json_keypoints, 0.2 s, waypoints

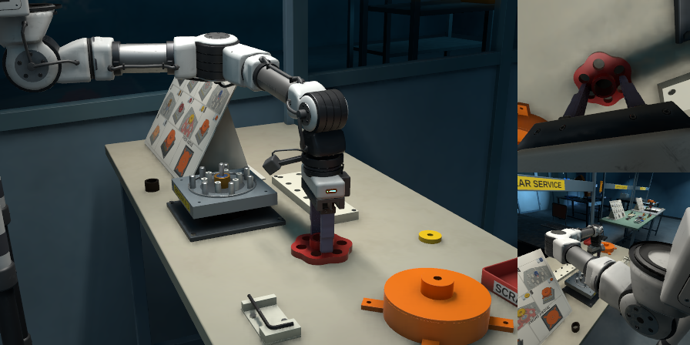R 645 -439 27, 0 1 -100, 23 97 1, 56. Base. Camera 176 -1305 490, 36 87 -33, 92 -39 -3
{"arm": {"points": [645.0, -440.2, 147.1, 635.8, -476.2, 26.9, 653.3, -402.6, 27.3]}, "base": [0.0, 0.0, 0.000]}

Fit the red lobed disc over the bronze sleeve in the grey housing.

{"arm": {"points": [644.7, -440.2, 145.8, 639.2, -465.6, 25.7, 651.0, -414.3, 25.9]}, "base": [0.3, 0.3, 0.000]}
